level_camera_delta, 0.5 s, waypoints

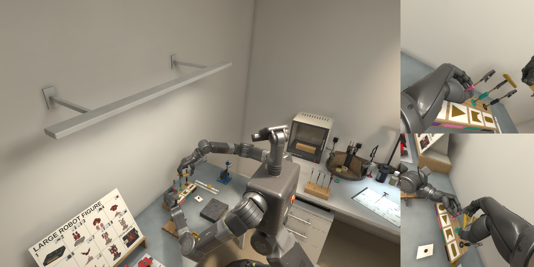R -85 991 1249, -8 100 -2, -98 -8 -19, 42, tips 15 18 125, 23 75 125, 6 75 125, -10 42 59, -22 40 53. L -167 1113 1233, 31 16 94, 95 1 -31, 9, tips 15 -35 125, 24 -58 126, 6 -59 126, -10 -41 59, -21 -40 53. Base. Camera 1961, 0 48 87, 100 0 0

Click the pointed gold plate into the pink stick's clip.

R426501487501497494485t500507499i500497500m500497500r500500500l501499501 L500501499500500500513t500506499i500492500m500493500r500500502l500501502 B500500500
